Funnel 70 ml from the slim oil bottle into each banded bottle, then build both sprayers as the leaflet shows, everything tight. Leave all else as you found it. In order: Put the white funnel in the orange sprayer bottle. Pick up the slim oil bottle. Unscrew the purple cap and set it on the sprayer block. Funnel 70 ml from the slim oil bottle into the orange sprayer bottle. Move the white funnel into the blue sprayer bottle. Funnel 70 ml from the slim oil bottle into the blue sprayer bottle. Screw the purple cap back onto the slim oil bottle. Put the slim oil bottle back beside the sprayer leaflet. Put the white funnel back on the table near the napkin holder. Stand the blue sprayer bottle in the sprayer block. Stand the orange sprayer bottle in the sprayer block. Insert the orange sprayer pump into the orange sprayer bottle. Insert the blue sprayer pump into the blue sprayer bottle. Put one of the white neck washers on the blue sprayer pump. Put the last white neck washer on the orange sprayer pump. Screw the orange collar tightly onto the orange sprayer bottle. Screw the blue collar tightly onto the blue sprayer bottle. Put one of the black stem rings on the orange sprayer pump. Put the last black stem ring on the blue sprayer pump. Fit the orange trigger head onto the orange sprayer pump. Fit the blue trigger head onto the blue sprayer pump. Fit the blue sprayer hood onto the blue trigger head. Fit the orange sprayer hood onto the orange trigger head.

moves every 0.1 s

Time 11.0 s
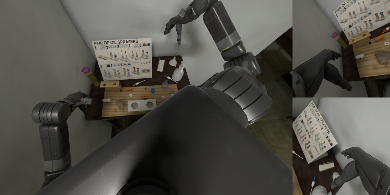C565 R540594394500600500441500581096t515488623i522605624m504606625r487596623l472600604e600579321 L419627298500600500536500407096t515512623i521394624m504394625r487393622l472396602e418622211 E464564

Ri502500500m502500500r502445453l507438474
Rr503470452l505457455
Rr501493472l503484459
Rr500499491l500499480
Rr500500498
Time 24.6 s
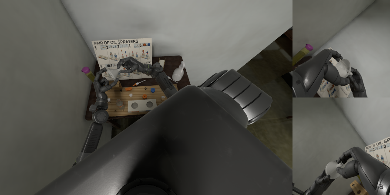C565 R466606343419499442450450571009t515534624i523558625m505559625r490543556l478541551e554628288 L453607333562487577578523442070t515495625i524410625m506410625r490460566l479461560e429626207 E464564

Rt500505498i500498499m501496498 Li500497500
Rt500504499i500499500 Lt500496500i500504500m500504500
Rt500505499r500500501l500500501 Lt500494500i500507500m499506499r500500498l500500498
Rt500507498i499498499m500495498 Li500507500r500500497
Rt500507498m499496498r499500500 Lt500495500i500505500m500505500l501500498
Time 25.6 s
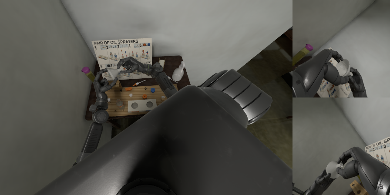C565 R466606343419499442450450571011t515532624i524558625m506559625r490543556l478541552e554628288 L453607333562487578578523442058t516488624i524417625m506414625r490460560l479461555e429627207 E464564

Rt500499500m500502500 Lt499498500i500501500m500506499r500499498l500499498
Rt500499500i500503500m500503500 Lt499499500m500505499
Rt500498500i500503500m500503500 Lt499499500i500499500r500499500l501500500
Rt500496500i500506500m500505500r500500501l500500501 Lt500499500i500501500m500504500r500500502l500500502
Rt500492499i500509500m500508500r501498503l500500503 Lt500499500i500501500r500500503
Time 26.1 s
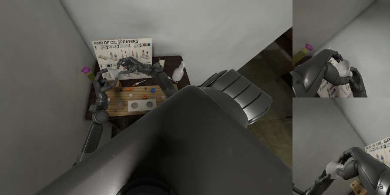C565 R466606343419499442450450571021t515528624i524563625m506564624r489543557l478541552e554628288 L453607333562487577578523442060t515491624i524417625m506415625r490459560l479460555e429626207 E464564

Rt501492500m500507501r501499503l501498505 Lt500499500i499500500m500503500l500501502
Rt500497500r501498506 L499499500t500499500i500499500r500500502l501501502
R500499500i500502500l500500503 L498499499r500501502
R502499503r500500503l500500502 L495500495t500499500l500500502
R505498507r500500502l501499502 L491501489
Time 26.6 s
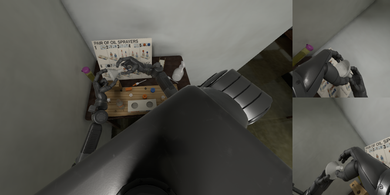C565 R466606344419499442450450571031t515523624i524570625m506570625r490541563l478540558e554628288 L452607332562488577578523442060t515491624i524417625m506415626r490460564l479461558e428626206 E464564

R507498510r500500502l501499502 L488502486r500500501
R507498509 L488502485
R505498506r500500502 L492501490
hold
hold
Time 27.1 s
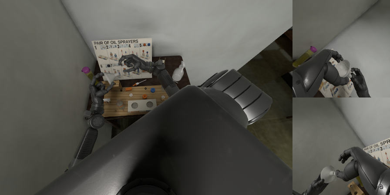C565 R469605347419499442450450571031t515523624i524570625m506570625r490540566l479539559e555627291 L449608327562487577578523442061t515492624i524417625m506415626r490460564l478461558e423624201 E464564

hold
Lt500499500
hold
R503502502501500496500 L500500498499501505500
R511506508503500488500 L501503495495503514500
R519511514505500479500 L503506492491505523500
R525515518507499473500 L506508489489507529500
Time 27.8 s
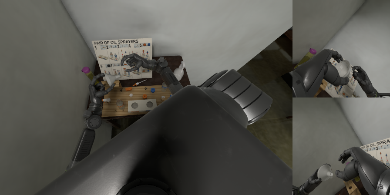C565 R473608350419513442443455569031t515523624i524570625m506570625r490541566l479539559e562624295 L449610326566502575571532437061t515492624i524417625m506415626r490460564l478461558e425625198 E464564

R529517520508499469500 L507509488488507532500
R530517522508499468500 L506510488487507532500
R529518522508499467500 L505511489487507532500
R527518521508499468500 L505511490487507532500
R525518520507500469500 L505511490487507533500
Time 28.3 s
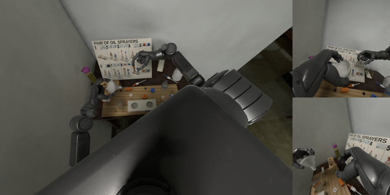C565 R487619360440559445425482563031t515523624i524570625m506570625r490540566l479539559e580609311 L452617320559552562540547422061t515492624i524417625m506415626r490460564l478461558e433627197 E464564

R521515518507500473500 L507511489487507532500
R516511513505500479500 L508511489487507532500
R509505507 L508511489487508532500
L508510490487507531500
R499500499 L508510490488507529500
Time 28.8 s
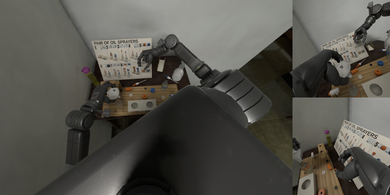C565 R495625366460577450422500563031t515523624i524570625m506570625r490541566l479539559e584601318 L455624314526588541505541409061t515492624i524417625m506415626r490460564l478461558e429627203 E464564

L507508492491505523500
L503505496495503512500
L500501498498501504500
L499500499
hold
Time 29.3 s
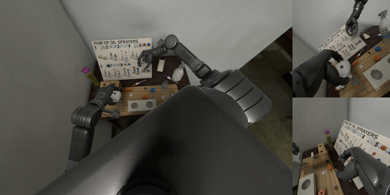C565 R495625365460577450422500563031t515523624i524570625m506570625r490540566l479539559e584601318 L456627311508594532493533406061t515492624i524417625m506415626r490460564l478461558e428626208 E464564

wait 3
R499499499
hold
hold
R499499499
hold
L499500500
L499507500
L499514500
L499520500
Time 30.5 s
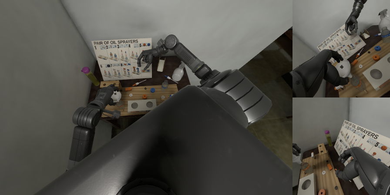C565 R495625365459576450422500563031t515523624i524570625m506570625r490541566l479539559e584601317 L456630312509594532493533406061t515492624i524417625m506415626r490460564l478461558e429626206 E464564

L499519500
L499513500
hold
L499500499t500502500i500497500m500499500r500500501l500500501
Lt500507500i500491500m500492500
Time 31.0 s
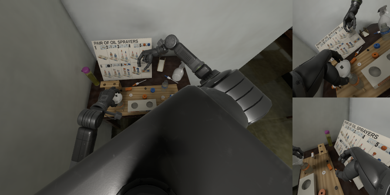C565 R495625365459576450422500563031t515523624i524570625m506570625r490541566l479539559e584601318 L456635312509594532493533406061t515492624i524416625m506416626r490460564l478461558e429627204 E464564

Lt500511500i500487500m500488500r500500502
Lt500510500m500489500
hold
Li500498500
hold
L499499500
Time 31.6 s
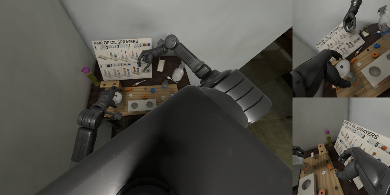C565 R495625365460577450422500563031t515523624i524570625m506570625r490540566l479539559e584601318 L456635312509594532493533406086t515504624i524402625m506403626r490460566l478461559e429627204 E464564

L499493500
L499486500
L499480500
L499481499
L499487499
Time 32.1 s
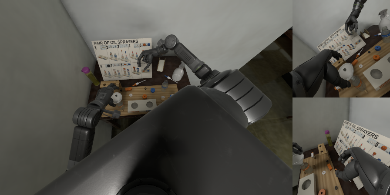C565 R495625365459576450422500563031t515523624i524570625m506570625r490540566l479539559e584601318 L456628312508594532493533406086t515504624i524402625m506403626r490460566l478461559e428626207 E464564

hold
hold
hold
R487498499502500498500t500495500i500506500m501506500 L498499487498498500500
R473498499504501496500t500489500i500511500m501512500 L496499474495494500500
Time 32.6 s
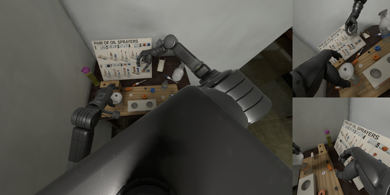C565 R492625365461578451422500563037t515521624i524573625m506573625r490541566l479539559e584601318 L456627309508595531494531405086t515504624i524402625m506403626r490460566l478461559e428626207 E464564

R457497499506501494500t500484500i500516500m500516500 L493499458492491500500
R449498499508502493500m500512500 L491499451490489501500
R443497498509502493500 L492500453490490501500
R443498498509502492500 L494500463491492501500
R443498499508502492500 L496500478495495500500
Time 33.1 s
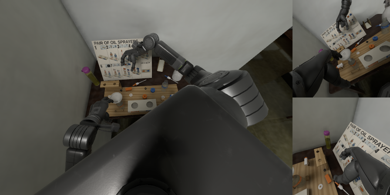C565 R468625365470588462424502565065t515507624i524587625m506587625r490541566l479539559e567603327 L453627289503598518509518402086t515504624i524402625m506403626r490460566l478461559e432627194 E464564

R443498500509503492500
R442498499509503493500 L499500499499500500500
R443498499509503493500
R443498498509502493500
R443498498509502492500 L499499499
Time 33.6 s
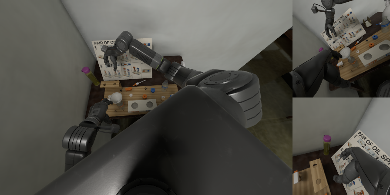C565 R440624366480595476427502568065t515507624i524587625m506587625r490541566l479539559e540602332 L453628288503599517510516402086t515504624i524402625m506403626r490460566l478461559e432627193 E464564

R443498498509502492500
R444498498509502493500
R444498498509502493500
R444498498509503493500
R444498499508503493500
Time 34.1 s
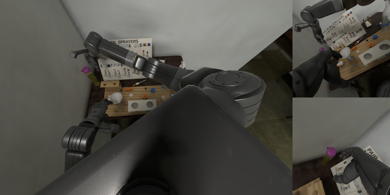C565 R413624366492599491430501571065t515507624i524587625m506587625r490541566l479539559e511594331 L452627287503599517510516402086t515504624i524402625m506403626r490460566l478461559e433627193 E464564

R445499498508502493500e439462484
R453500498507501494500e447459485
R464499499506501495500e457461484
R481499500504501498500e475477490
R494499500502501500500
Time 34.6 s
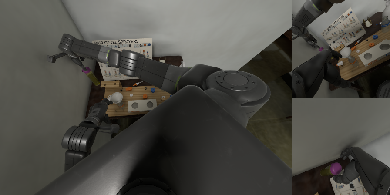C565 R396624366501600500431501572065t515507624i524587625m506587625r490541566l479539559e488576324 L453628288503599517510516402086t515504624i524402625m506403626r490460566l478461559e433627194 E464564

hold
hold
hold
hold
hold
R502498500 L503499499
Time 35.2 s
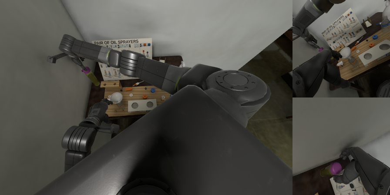C565 R396624366500600500431500573065t515507624i524587625m506587625r490541566l479539559e488576324 L453628288503599517510516402086t515504624i524402625m506403626r490460566l478461559e433627193 E464564

R503498500
hold
hold
hold
R502510501
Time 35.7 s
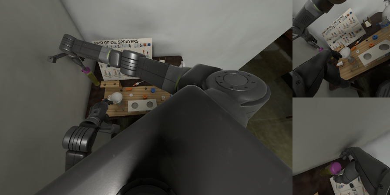C565 R396624366500600500431500573065t515507624i524587625m506587625r490541566l479539559e488577324 L453627287503599517510516402086t515504624i524402625m506403626r490460566l478461559e433627193 E464564

R504520502e502503500
R504524501e502502501
R502518501e501499501
R501510500e499499500
R501503500
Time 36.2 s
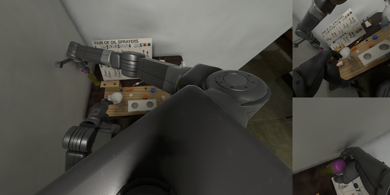C565 R397633366501600500431500573065t515507624i524587625m506587625r490541566l479539559e488577324 L453627287503599517510516402086t515504624i524402625m506403626r490460566l478461559e433627193 E464564

hold
hold
Rt500505500i500496500m500497500
Rt500510500i500491500m500492500
Rt500514500i500487500m500488500
Rt500506500i500493500m500492500
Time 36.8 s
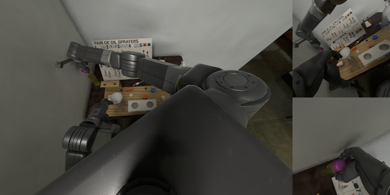C565 R397633367500600500431500573045t515517624i524576625m506578625r490541566l479539559e488577324 L453627287503599517510516402086t515504624i524402625m506403626r490460566l478461559e433627193 E464564

Rt501509499i500496500m500496499r500500499l500500499
Rt502522495i499490498m500491497r500500497l500500498
Rt503535489i498483497m499485495l501500497
Rt503535488i498481496m499483494r500500497
Rt504537487i498478495m499480494r499500497l501501497
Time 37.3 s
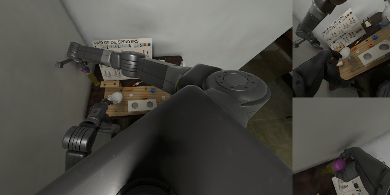C565 R397633366500600500431500573039t515522624i524576625m506575625r491540563l479539556e488577324 L453627287503599517510516402086t515504624i524402625m506403626r490460566l478461559e433627193 E464564

Rt504535488m500481494
R501497499t503531490i498481496m500484495r500500497l500500498
R501490500t502524493i498487497m500489497r500501497l500500498
R501481500t501516497i499491499m500494499l500500498e504490509
R501472500t501513498i499493499m500495499r500501497l500501498e505484513
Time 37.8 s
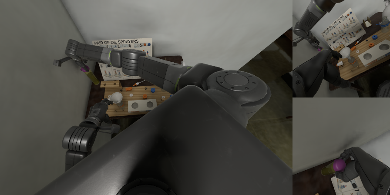C565 R397629366500600500431500573040t515520624i524575625m506575625r490541559l479540553e489576325 L453627287503599517510516402086t515504624i524402625m506403626r490460566l478461559e433627193 E464564

R501470499t501512498l500501498e504482512
R501478499i499493499r500501498e502487507
Rt501514498i499492499l500501499
Rt502518496i499490498m500492498r499501499
Rt502521496i499489498m500491498r499501499
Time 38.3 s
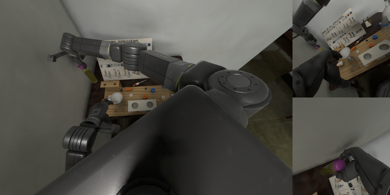C565 R397623366500600500431500573040t515520624i524575626m506575625r490542556l478541551e490571328 L453628287503599517510516402086t515504624i524402625m506403626r490460566l478461559e433627193 E464564

hold
Rt502520496
Rt502519496m500492498
Rt501517496i499490498m500493498
Ri499491498
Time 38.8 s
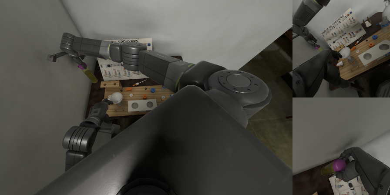C565 R397623366500600500431500573040t515520625i524575625m506575625r489543556l478542551e490571328 L453628287503599517510516402086t515504624i524402625m506403626r490460566l478461559e433627193 E464564

Lt500501500i499499500m500499500r500500501
Lt500504500i498496500m499497500r499501515l501503507
Lt500506499i498494499m498494500r498486542l501499528
Lt500506499i498494499m498492500r497457553l497473547
Lt500504499i499496499r498441538l492443538
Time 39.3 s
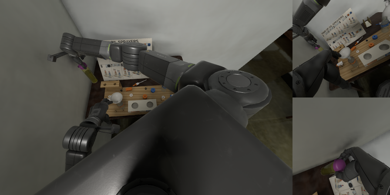C565 R397623366500600500431500573040t515520624i524575625m506575625r489543556l478542551e490571328 L453628287503599517510516402096t515511623i521395624m504395626r488435618l477450601e433627193 E464564

Lr499448513l493442516
Lt500501500l496461496
Lr500488498l500485495
Lr500495499l500493496
R502497497500501500500t502519495i499489498m500492497 L499499499501498499500t500493501i500503501m500503499r500503500l500502501
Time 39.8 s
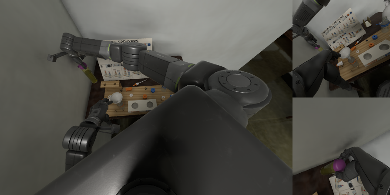C565 R397623366500600500431500573040t515520624i524575625m506575625r489543556l478542551e490571328 L453628287503599517510516402096t515512623i521394624m504394626r487394622l472398603e433627193 E464564

R507495488500506500500e508499508 L488500497505494493500t500487501i500508501m500509499r500510500l500506503
R513492475500512500500t502520495e514499513 L477501495509488486500t500486501i500511501m500511500r500512500
R519489462500518500500t502522495i498488498m500490498e515502512 L468502493513484480500t500494500i500512500m500512500r500510500l501506503
R522487452500522500500t502524494i498487497m500489497e510504506 L465502493515482477500t500496500i500504500m500506500r500504500l500501500
R524487449499524500500t502525494i498486497 L464503494515482477500m500501500r500503500l500502501
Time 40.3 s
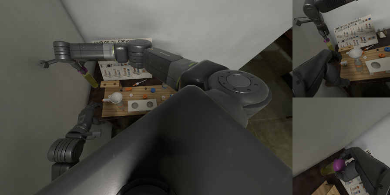C565 R404619351500600501452499588040t515520624i523575625m506575625r489543556l478542551e495572333 L441628286524590537537526411075t515497624i521408626m504408625r488408622l473406607e433622176 E464564

R525487448499525499500t502524494 L466504497515481477500i500501500m500502500l500503501
R525487449499525499500i499487497 L469505501515481477500
R524486449500525499500e487503488 L473506505515481477500
R525486449499525499500t502522495i499488498m500491498e483493489 L476507509515481478500i500501500
R524488451499524499500e481485490 L480507513514482478500
